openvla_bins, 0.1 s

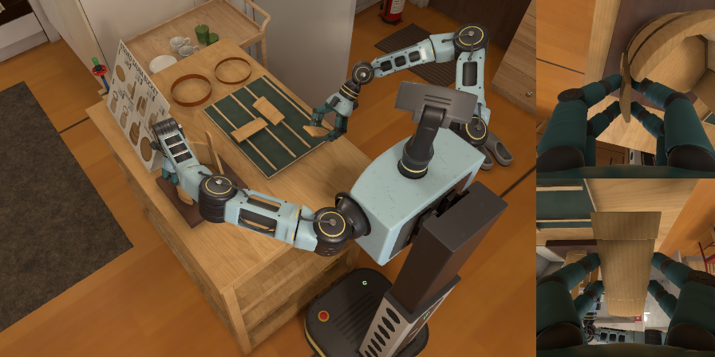R 176 -154 1451, -51 77 40, 60 64 -48, 51, tips 19 -33 131, 19 34 131, -19 33 131, -19 -33 131. L -282 0 1440, 2 60 80, 56 -67 48, 4, tips 19 10 131, 19 -10 130, -19 -9 131, -19 10 130. Base. Camera 1328, -5 -57 -82

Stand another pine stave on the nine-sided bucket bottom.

128 128 128 128 128 128 82 128 128 128 128 128 128 128 128 128 128 128 128 128 127 129 128 128 128 0 128 128 128 128 128 128 128 128 128 128 128 128 128 128 128
